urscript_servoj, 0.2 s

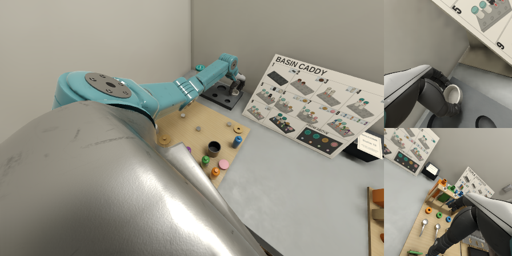R joints 26 57 0 123 53 -91 27, 461 -371 201, 1 0 -100, 100 0 1, 96, tips 15 -12 123, 21 106 124, 4 106 125. L joints 53 28 -11 51 34 -60 -11, 656 418 39, 0 0 -100, -100 1 0, 47, tips 16 -14 124, 21 -77 125, 4 -76 125. Torso joints 315. Base. Camera 106 59 539, 32 47 -82, 83 -56 0
servoj([0.4504, 0.9932, 0.0047, 2.1554, 0.9179, -1.5942, 0.4749]) # right
rq_move(0) # right
set_thumb([0.015, -0.012, 0.123]) # right
set_index([0.021, 0.106, 0.124]) # right
set_middle([0.004, 0.106, 0.125]) # right
servoj([0.9315, 0.4821, -0.1973, 0.8834, 0.5924, -1.0514, -0.1971]) # left
rq_move(129) # left
set_thumb([0.016, -0.014, 0.124]) # left
set_index([0.021, -0.077, 0.125]) # left
set_middle([0.004, -0.076, 0.125]) # left
set_torso([0.315])
set_base([0.000, 0.000, 0.0000])

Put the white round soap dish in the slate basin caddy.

servoj([0.9317, 0.4829, -0.1971, 0.8862, 0.5922, -1.0539, -0.1958]) # left
rq_move(126) # left
set_thumb([0.016, -0.013, 0.124]) # left
set_index([0.021, -0.079, 0.125]) # left
set_middle([0.004, -0.078, 0.125]) # left
